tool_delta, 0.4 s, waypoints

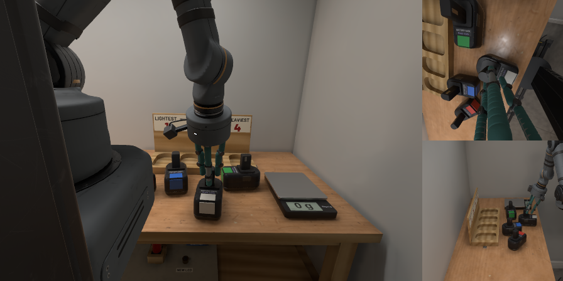R 2 251 489, 3 94 34, 83 17 -53, 33. Base. Camera 363, 1 30 95, 100 -2 0

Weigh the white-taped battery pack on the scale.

R502499494500500500467 B500500500
